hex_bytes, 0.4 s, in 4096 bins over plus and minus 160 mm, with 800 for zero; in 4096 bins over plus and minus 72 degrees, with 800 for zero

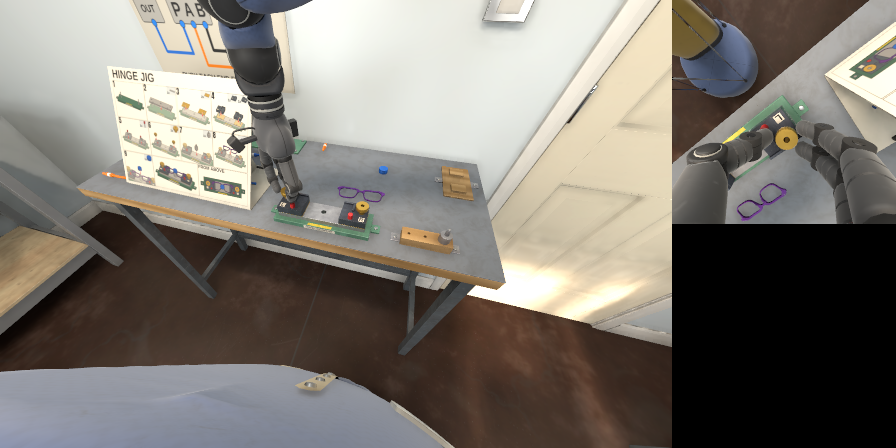R -120 346 420, 1 100 1, -54 0 84, 29, tips 0 -26 177, 15 25 179, -15 26 179. Base. Camera 426, 0 75 66, 100 0 0

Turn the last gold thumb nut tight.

8048007E58008017E4C9F8008008008008008008007F07F8800800800
